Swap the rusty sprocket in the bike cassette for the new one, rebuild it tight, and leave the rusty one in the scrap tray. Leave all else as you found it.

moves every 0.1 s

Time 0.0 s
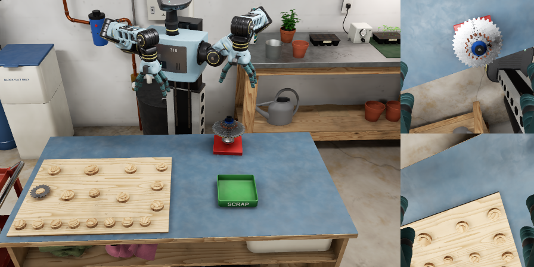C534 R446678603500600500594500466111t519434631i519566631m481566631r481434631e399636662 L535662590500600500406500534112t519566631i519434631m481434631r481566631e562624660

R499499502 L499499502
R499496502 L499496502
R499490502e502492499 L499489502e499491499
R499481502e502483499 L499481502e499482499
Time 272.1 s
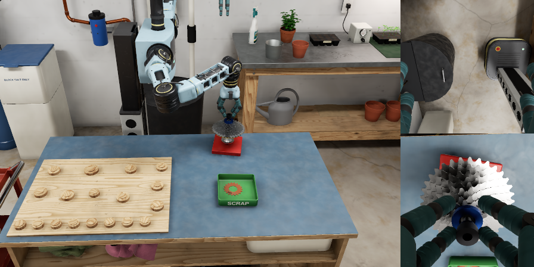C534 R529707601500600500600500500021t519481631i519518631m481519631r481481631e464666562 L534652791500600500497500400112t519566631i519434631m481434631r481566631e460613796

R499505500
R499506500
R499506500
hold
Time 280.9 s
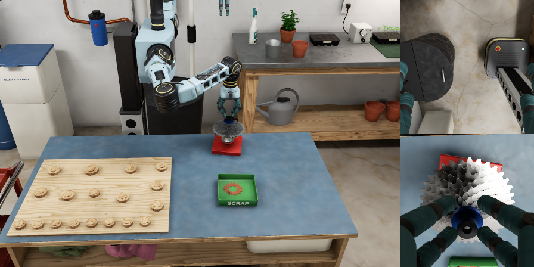C534 R529707601500600500600500500018t519483631i519517631m481518631r481482631e464666562 L534652791500600500497500400112t519566631i519434631m481434631r481566631e460613796

Rt500505500i500495500m500495500r500505500
Rt500505500i500495500m500495500r500505500
Rt500505500i500495500m500495500r500505500
Rt500505500i500495500m500495500r500505500
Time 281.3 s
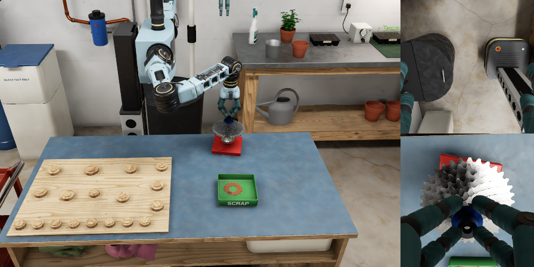C534 R529707601500600500600500500006t519489631i519511631m481513631r481487631e464666562 L534652791500600500497500400112t519566631i519434631m481434631r481566631e460613796

Rt500505500i500495500m500494500r500505500
Rt500505500i500495500m500495500r500505500
Rt500505500i500495500m500499500r500500499
Rt500503498i500495497m500493497r500507497
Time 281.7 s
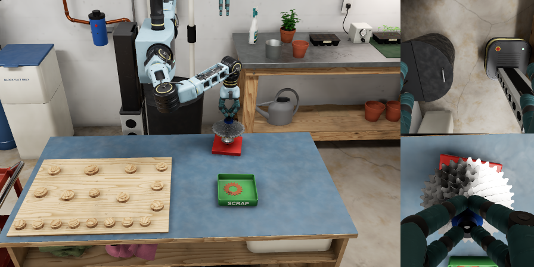C534 R529707601500600500600500500000t519494632i519507632m481511632r481488631e464666562 L534652791500600500497500400112t519566631i519434631m481434631r481566631e460613796

Rt500507495i500487493m500485492r500515493
Rt500503497i500494496m500491496r500509496
Rt500501500i500498499m500494498r500506498
Rt500501500i500498499
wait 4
R499505500
R499509500
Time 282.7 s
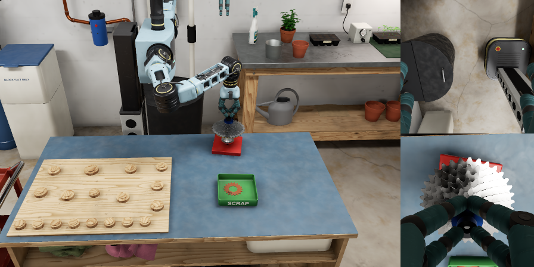C534 R529707601500600500600500500000t519493631i519507630m481511632r481488631e464666562 L534652791500600500497500400112t519566631i519434631m481434631r481566631e460613796

R499512500
R499515500
hold
hold
